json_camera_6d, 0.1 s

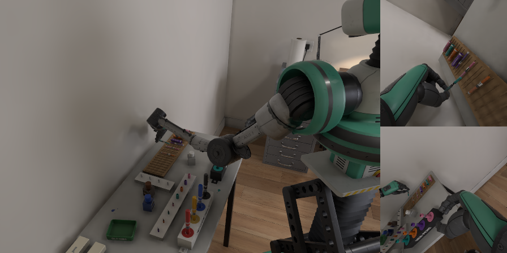R 281 2 1369, -71 59 -38, -51 -7 86, 26, tips 15 27 124, 24 67 125, 6 68 125, -10 40 67, -21 39 60. L -145 58 1348, -35 69 63, -39 50 -77, 0, tips 15 -38 124, 16 -55 125, 7 -45 63, -10 -41 56, -22 -41 51. Base. Camera 840, 0 -84 -54
{"right": {"position": [0.281, 0.002, 1.369], "rotation": [-0.481, -0.802, -0.354, -0.512, -0.071, 0.856], "gripper": 0.026, "thumb": [0.015, 0.027, 0.124], "index": [0.024, 0.067, 0.125], "middle": [0.006, 0.068, 0.125], "ring": [-0.010, 0.040, 0.067], "little": [-0.021, 0.039, 0.060]}, "left": {"position": [-0.145, 0.058, 1.348], "rotation": [0.851, 0.517, -0.095, -0.391, 0.501, -0.772], "gripper": 0.000, "thumb": [0.015, -0.038, 0.124], "index": [0.016, -0.055, 0.125], "middle": [0.007, -0.045, 0.063], "ring": [-0.010, -0.041, 0.056], "little": [-0.022, -0.041, 0.051]}, "base": [0.000, 0.000, 0.000]}

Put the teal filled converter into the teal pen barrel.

{"right": {"position": [0.282, 0.002, 1.369], "rotation": [-0.481, -0.802, -0.354, -0.512, -0.071, 0.856], "gripper": 0.026, "thumb": [0.015, 0.027, 0.124], "index": [0.023, 0.067, 0.125], "middle": [0.006, 0.068, 0.125], "ring": [-0.010, 0.040, 0.067], "little": [-0.021, 0.039, 0.059]}, "left": {"position": [-0.121, 0.047, 1.319], "rotation": [0.753, 0.657, 0.027, -0.420, 0.512, -0.750], "gripper": 0.000, "thumb": [0.016, -0.049, 0.120], "index": [0.018, -0.042, 0.120], "middle": [0.007, -0.045, 0.063], "ring": [-0.010, -0.043, 0.055], "little": [-0.021, -0.041, 0.051]}, "base": [0.000, 0.000, 0.000]}
